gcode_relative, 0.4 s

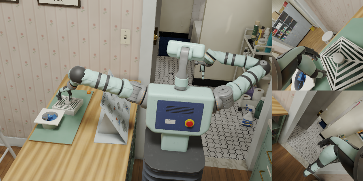R 445 -174 272, 0 0 -100, 100 0 0, 81, tips 13 -10 103, 18 89 104, 3 90 105. L 278 680 108, 0 0 -100, -5 -100 0, 45, tips 12 -10 104, 20 -68 106, 5 -69 105. Base. Camera -1337 172 1207, 85 3 -52, 7 -100 5

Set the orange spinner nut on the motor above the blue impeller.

T1 G91 G1 X-0.3 Y0.1 Z0.3
T2 G91 G1 X89.6 Y-36.9 Z-8.5 A-0.4 B0.0 C-15.6 S45.4
